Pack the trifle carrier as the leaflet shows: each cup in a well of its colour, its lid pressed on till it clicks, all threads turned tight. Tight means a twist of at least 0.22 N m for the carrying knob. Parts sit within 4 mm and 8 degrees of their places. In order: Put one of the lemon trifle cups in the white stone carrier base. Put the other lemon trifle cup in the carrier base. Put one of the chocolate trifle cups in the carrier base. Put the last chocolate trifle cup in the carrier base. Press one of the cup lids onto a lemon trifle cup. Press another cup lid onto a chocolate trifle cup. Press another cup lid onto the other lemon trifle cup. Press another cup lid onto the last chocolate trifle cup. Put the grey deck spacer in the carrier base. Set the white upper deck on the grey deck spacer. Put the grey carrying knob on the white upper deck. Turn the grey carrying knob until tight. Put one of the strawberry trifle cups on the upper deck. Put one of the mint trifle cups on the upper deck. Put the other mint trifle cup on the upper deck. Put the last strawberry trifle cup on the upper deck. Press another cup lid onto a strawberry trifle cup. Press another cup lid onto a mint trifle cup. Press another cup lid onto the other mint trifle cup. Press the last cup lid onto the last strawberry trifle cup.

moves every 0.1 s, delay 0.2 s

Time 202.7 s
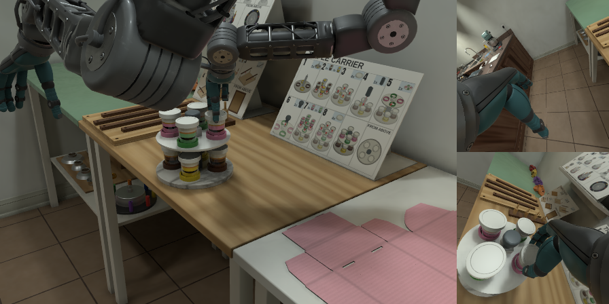C524 R491600529500600500492500600049t514512624i523575625m506577624r490543556e585540495 L409573456500600500587500451096t515512623i521394624m504394625r487393622e479530367

Rt502522497i499491499m500491498
R503506499t501507500i500497500m500497500
R502504499t500499500i500501500m500501500
R501502499t500497500i500503500m500503500
R500500499t499496500i500505500m500505500
R500498500t500488500i499517500m500515501r500498504e500498504
R499496500t500492500i500514500m500512501r500497506
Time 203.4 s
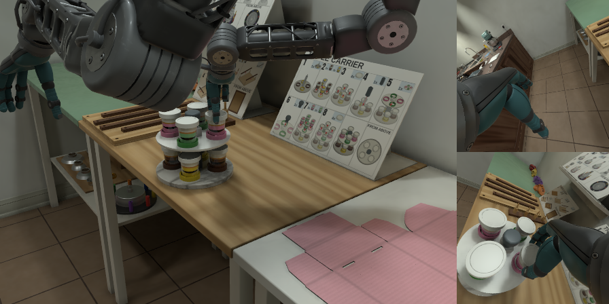C524 R492600529500600500492500600056t515508624i524579625m506580625r490543556e585540495 L409573456501600500587499451096t515512623i521394624m504394625r487393622e479530367

R500489500t500496500r500498508
R502480499i500501500
R507469497t500501500r500500504
R512463493
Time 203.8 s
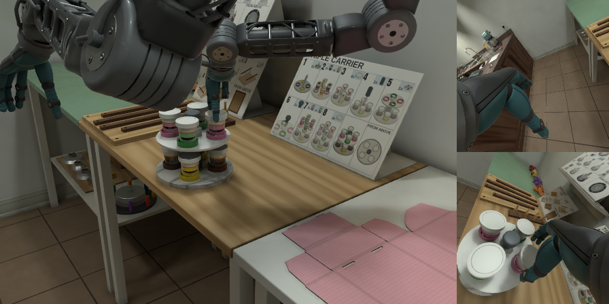C524 R492594529500600500492500600077t515500625i524592625m506592626r490540564e585539497 L409573456501600500587500451096t515512623i521394624m504394625r487393622e479530367

R517459488
R523461485e521498504
R529467482e526497503
R534477479
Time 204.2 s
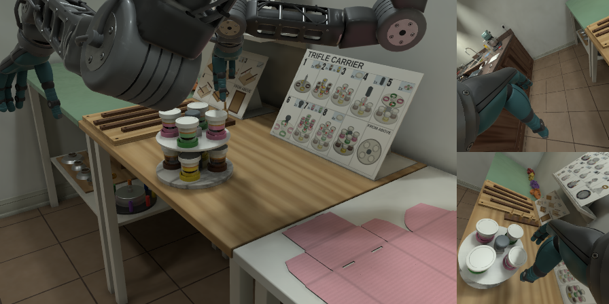C524 R498580525500600500492500600076t515501625i523592625m506592626r490540566e592539497 L409573456501600500587499451096t515512623i521394624m504394625r487393622e479530367

R535488478
R533496479
R525500484
R517501489
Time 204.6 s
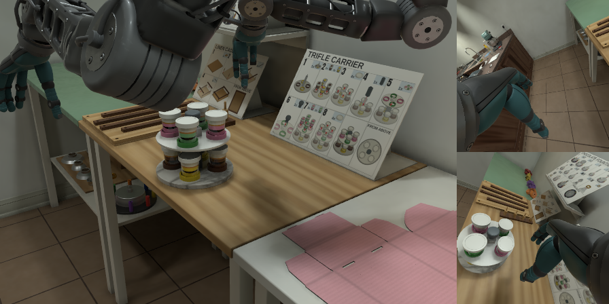C524 R512573516500600500491500600076t515501625i523592625m506592626r490540566e605537496 L409573456501600500587499451096t515512623i521394624m504394625r487393622e479530367

R508500495
R503500498
hold
R500500500
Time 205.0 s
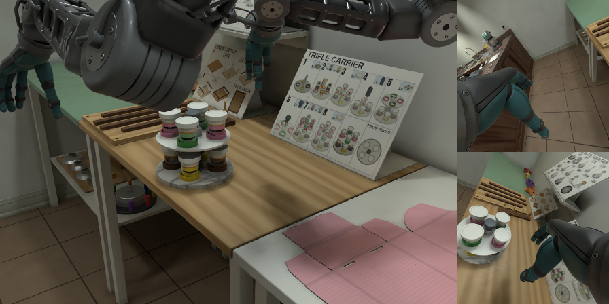C524 R517573513500600500491500600076t515501625i523592625m506592626r490540566e610536495 L409573456501600500587499451096t515512623i521394624m504394625r487393622e479530367

hold
hold
hold
hold
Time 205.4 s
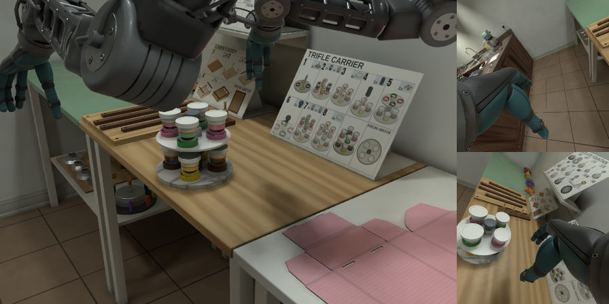C524 R517573513501600500491500600076t515501625i523592625m506592626r490540566e610536495 L409573456501600500587500451096t515512623i521394624m504394625r487393622e479530367

hold
hold
hold
hold
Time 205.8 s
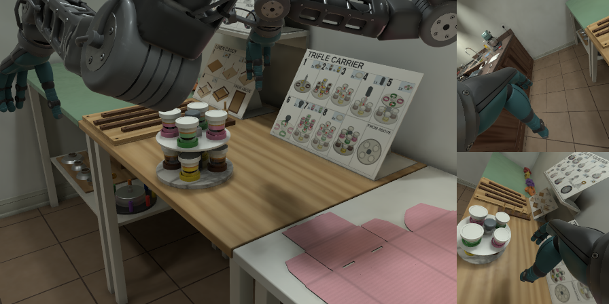C524 R517573513501600500491500600076t515501625i523592625m506592626r490540566e610536495 L409573456501600500587500451096t515512623i521394624m504394625r487393622e479530367

done
